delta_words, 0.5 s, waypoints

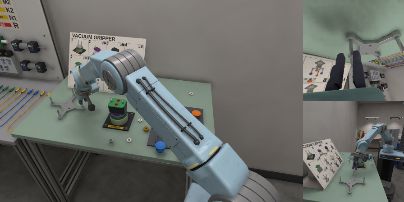R -318 587 728, -32 91 28, -65 0 -76, 17. Base. Camera 651, 1 62 78, 100 -2 0

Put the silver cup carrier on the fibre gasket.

R left 11 down 32 away 9 tipaway 0
